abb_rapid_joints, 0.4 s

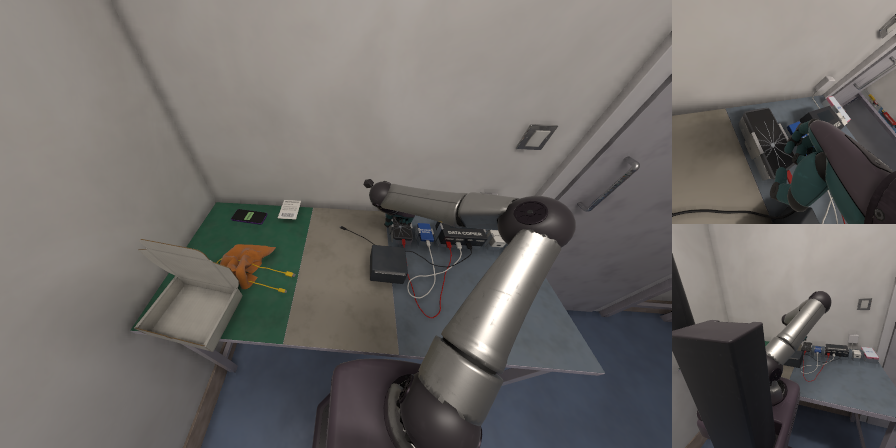R joints 31 57 63 91 87 -76 -68, 628 -7 103, 3 1 -100, 58 -81 1, 12, tips 18 28 106, 18 67 107, 6 43 74, -10 40 66, -22 40 59. Torso joints 663. Base. Camera 22 161 729, 68 7 -73, 10 -100 0
MoveAbsJ [30.9,57.2,62.8,91.2,86.6,-75.6,-67.5], vmax, fine, tool0;
g_MoveTo 12.1;
Set_thumb [17.5,27.8,106.2];
Set_index [17.7,66.5,107.5];
Set_middle [6.2,43.4,74.2];
Set_ring [-9.9,40.3,66.1];
Set_little [-21.8,39.5,58.9];
Set_torso [663.1];
Set_base [0.0,0.0,0.0];

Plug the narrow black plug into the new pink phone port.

MoveAbsJ [17.6,61.1,63.2,83.8,84.1,-74.7,-74.0], vmax, fine, tool0;
Set_thumb [17.4,27.7,106.2];
Set_index [17.4,66.9,107.2];
Set_middle [6.0,43.9,73.9];
Set_ring [-9.9,40.3,65.6];
Set_little [-21.4,39.7,58.6];
Set_base [0.2,0.0,0.0];
